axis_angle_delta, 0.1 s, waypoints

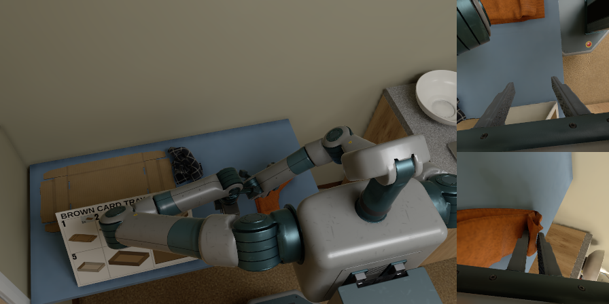R 569 -64 31, 48 -67 -57, 34 -46 82, 17. L 367 223 128, 0 0 -100, -100 0 0, 74. Base. Camera -306 437 1550, 55 -17 -82, -24 -97 4

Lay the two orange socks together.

right position: 0.1 -0.2 0.4; rotation: 0.66 0.75 -0.01 0.5; gripper: 3.1
left rotation: 0.35 -0.55 0.76 0.9
base: 0.0 0.0 0.0
